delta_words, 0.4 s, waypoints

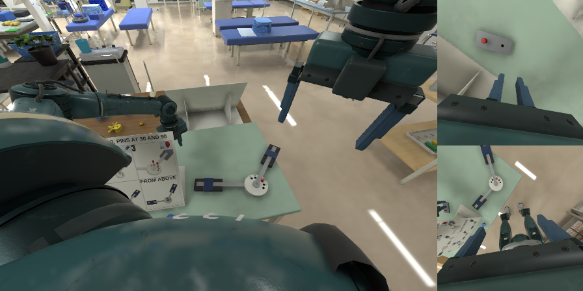R 165 180 200, 0 100 0, 85 0 -52, 110. L -188 554 490, -1 100 0, 81 1 59, 26. Base. Head 31 49. Camera 646, 0 75 66, 100 0 0

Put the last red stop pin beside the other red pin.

R right 0 L left 89 down 9 away 3 ccw 15 B500500500 E500499
